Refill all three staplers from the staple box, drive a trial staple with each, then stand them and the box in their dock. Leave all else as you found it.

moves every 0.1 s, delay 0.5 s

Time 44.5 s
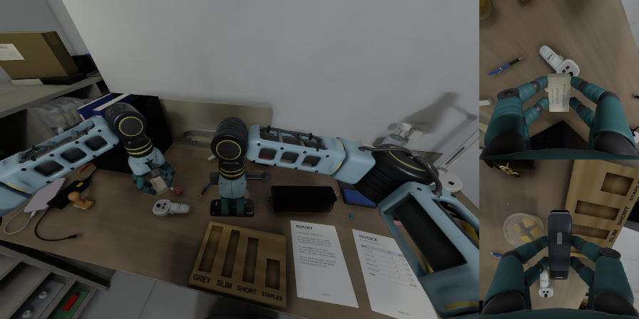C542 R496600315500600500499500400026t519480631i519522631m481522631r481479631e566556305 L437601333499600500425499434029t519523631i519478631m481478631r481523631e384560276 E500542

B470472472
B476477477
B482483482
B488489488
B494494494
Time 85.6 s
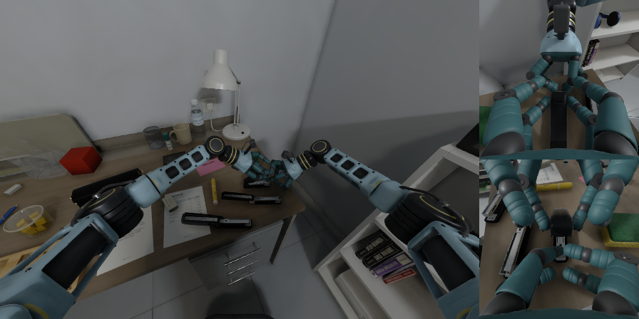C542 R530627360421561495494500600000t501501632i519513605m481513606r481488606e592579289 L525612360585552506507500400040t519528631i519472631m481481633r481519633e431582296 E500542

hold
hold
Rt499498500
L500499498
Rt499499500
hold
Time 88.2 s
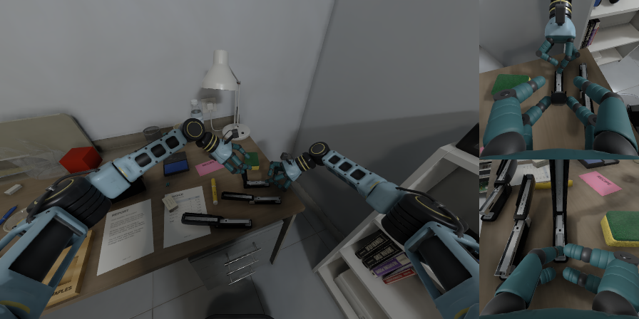C542 R530629360421561495494500600000t501501632i519513605m481513606r481488606e591579289 L500605358571570505507500400040t519528631i519472631m481481633r481518633e415572295 E500542

L493523499499500506500
L496519499500500505500
L498514499500500504500
L500509499
L500504499
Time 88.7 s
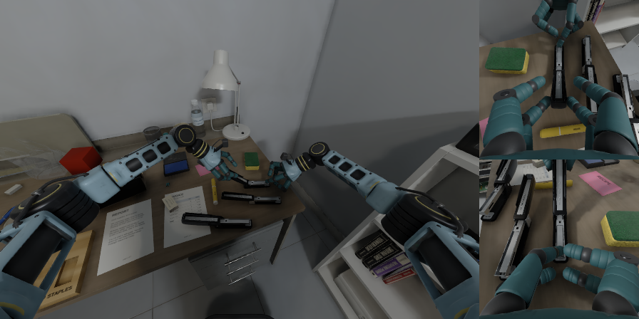C542 R530629360421561495494500600000t501501632i519513605m481513606r481488606e591579289 L491615358563577504507500400040t519528631i519472631m481481633r481518633e412574293 E500542

hold
hold
hold
hold
L501499499
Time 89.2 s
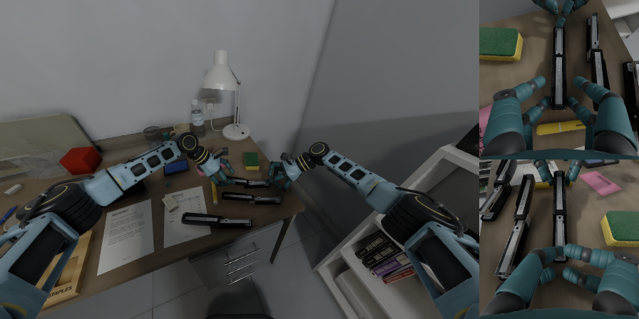C542 R530629360421561495494500600000t501500632i519513605m481513606r481488606e591579289 L489622357558581504507500400040t519528631i519472631m481481633r481518633e413575293 E500542

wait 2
Lm500504499r500496499
L501500499m500501500r500501500
Lt500502500i500498500m500498500r500502500
Lt500503500i500497500m500496500r500503500
Lt500499500i500501500
Rt499497501 Lm500496499r500504499
Lm500492499r500508499
Lm500495498r500506499
Lt500499500
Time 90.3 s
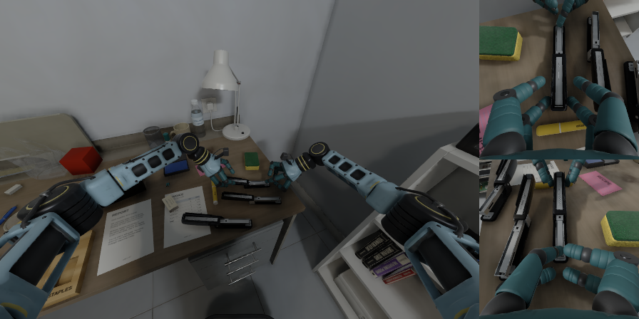C542 R530629360421561495494500600000t501500632i519513605m481513606r481488606e591579289 L490622357558581504506500400042t519529631i519471631m481480633r481520633e413575293 E500542

Lm500500499r500501499
Lr500500499
hold
hold
R504492498 L499487499t500506500i500494500m500494500r500506500
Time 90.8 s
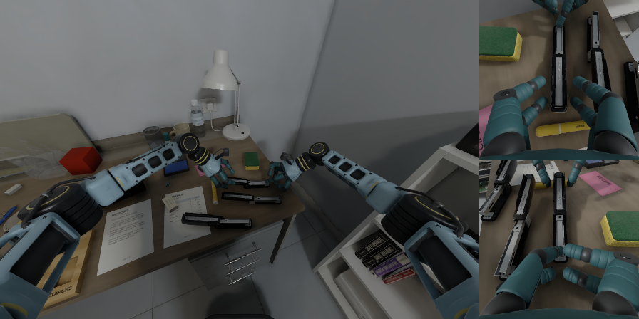C542 R530629360421561495494500600000t501500632i519513605m481513606r481488606e591579289 L490623357558581504507500400039t519528631i519473631m481472632r481527632e413575293 E500542

R510484498 L496476498500502501500e497486503
R521478499500499499500e510487500 L484473493501508505500
R529476500501497497500t500499500 L470480486502515510500m500498500
R524471501504489489500t500502499 L455489481503522515500
R513467501507480480500 L447496477503526518500
R503464501508474472500 L442500476503528520500
R497464499509471469500 L441503475504529520500
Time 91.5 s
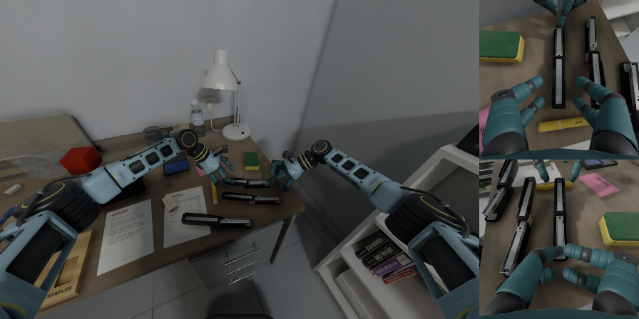C542 R533625360422562495493500600000t501498633i519513605m481513606r481488606e594577289 L488616357557582502503501400049t519533631i519468631m481467631r481532631e411571293 E500542

R493466496512471468500 L441502474507530520500
R488470492515471469500 L441503473509530519500e472488480
R482475487519471471500 L443502474510529518500
R476480483521470474500 L446502475509527517500
R474484480522470476500e497475500 L455502479508522514500
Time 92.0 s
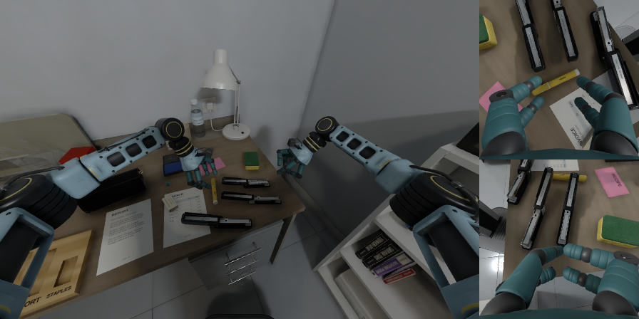C542 R540612360445582483466497594000t501500632i519513605m481513606r481488606e589564295 L466614347533594491467503406050t519533631i519467631m481467631r481533631e403565289 E500542

R473486479524471477500e497477500 L466502484506517510500
R473486479526471480500 L480501490503510506500
R474486479528471484500 L492500495501505503500
R474486478529471487500
R475487478530471489500
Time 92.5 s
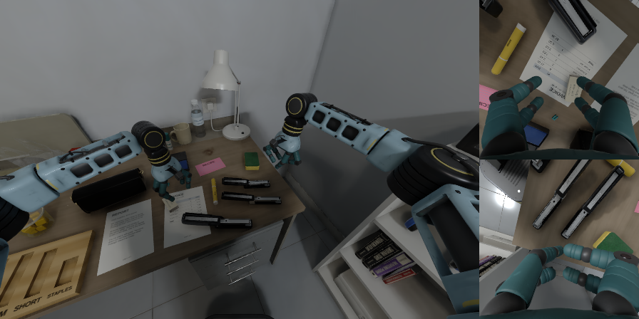C542 R532601355494600498424497565000t501500632i519513605m481513606r481488606e585552297 L440616337504600498430502429050t519533631i519467631m481467631r481533631e391561279 E500542

R475487478531471491500
R476488478532471494500
R476488478532471498500e515495492
R476488479532471501500e518499491
R476488481532470504500e519505490
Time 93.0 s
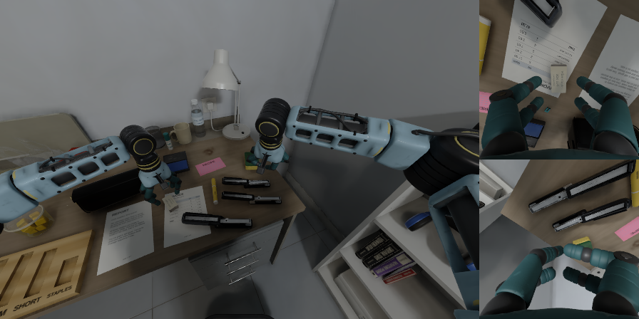C542 R521595347509590543403498525000t501500632i519513605m481513606r481488606e587544296 L436616335500600500425500434050t519533631i519467631m481467631r481533631e388561276 E500542

R475489483532470506500
R473489486531470510500
R473490488530471513500
R475490486529471516500
R479490482528472516500
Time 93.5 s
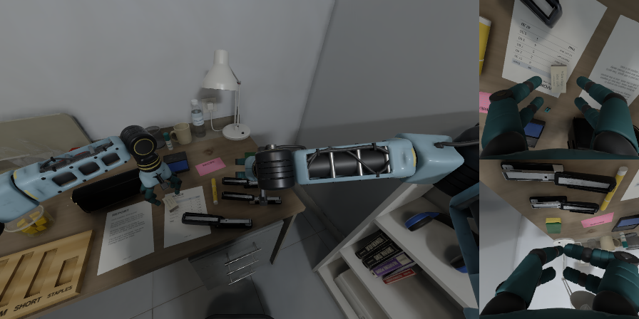C542 R510590340483558579402498480000t501500632i519513605m481513606r481488606e593543293 L436616335500600500425500434050t519533631i519467631m481467631r481533631e388561276 E500542

R486491480524476514500
R492492481518481510500
R497495487511488506500e509511490
Re505504495
hold
